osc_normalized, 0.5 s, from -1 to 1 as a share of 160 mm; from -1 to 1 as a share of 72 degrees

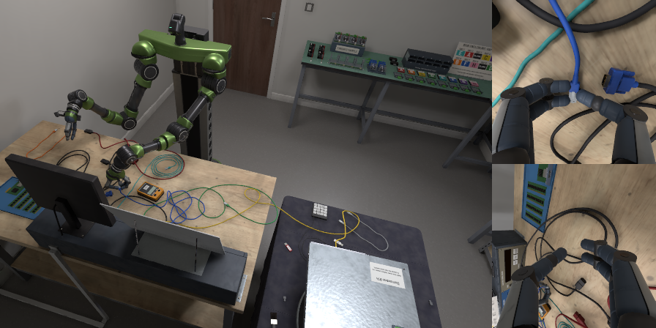R 603 -454 1009, 59 0 -81, -74 -40 -53, 21, tips 0 -19 145, 12 18 146, -12 18 147. L 747 -96 860, 3 -4 -100, 69 -72 5, 7, tips 0 11 127, 12 -13 130, -12 -12 130. Base. Camera 1578 715 2107, -70 -11 -70, -24 97 8

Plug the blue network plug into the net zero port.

[0.029, 0.208, 0.043, -0.061, 0.001, 0.091, 0.79, 0.000, -0.001, 0.007, 0.000, -0.002, 0.010, 0.000, 0.003, 0.005, -0.002, 0.002, 0.433, 0.106, -0.169, -0.166, 1.00, 0.000, 0.000, 0.000, 0.000, 0.007, -0.002, 0.000, 0.008, -0.003, 0.000, 0.000, 0.000]
